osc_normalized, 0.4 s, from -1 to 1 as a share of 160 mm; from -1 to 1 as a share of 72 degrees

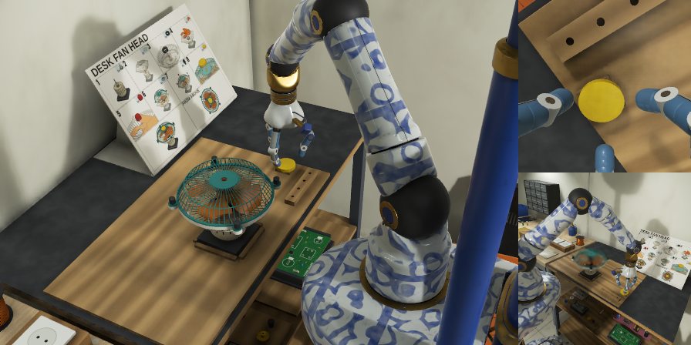R 450 -307 60, -1 1 -100, 87 50 0, 60, tips 0 -38 147, 32 19 147, -33 19 146. Base. Camera -107 801 960, 39 -69 -61, -88 -47 -4

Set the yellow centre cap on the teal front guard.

[-0.001, -0.005, -0.030, 0.000, 0.000, 0.000, 0.16, 0.000, 0.000, 0.000, 0.000, 0.000, 0.000, 0.000, 0.000, 0.000, 0.000, 0.000, 0.000]
